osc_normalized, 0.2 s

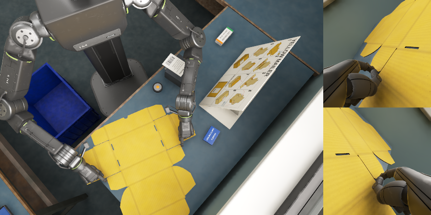R 588 -250 1, 13 2 -99, 93 35 13, 0, tips 28 65 79, 21 91 102, 4 34 54, -9 32 50, -19 32 46. L 587 185 3, 13 -1 -99, -93 33 -13, 0, tips 27 -66 80, 21 -91 103, 5 -33 53, -8 -32 49, -18 -32 46. Base. Camera 674 27 1045, -24 11 -96, 41 91 1

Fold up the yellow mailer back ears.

[0.002, 0.006, -0.006, 0.036, -0.003, -0.001, 1.00, 0.000, 0.000, 0.000, 0.000, 0.000, 0.000, 0.000, 0.000, 0.000, 0.000, 0.000, 0.000, 0.000, 0.000, 0.000, 0.000, -0.005, -0.006, -0.037, -0.004, -0.015, 1.00, 0.000, 0.000, 0.000, 0.000, 0.000, 0.000, 0.000, 0.000, 0.000, 0.000, 0.000, 0.000, 0.000, 0.000, 0.000, 0.000, 0.000, 0.000]
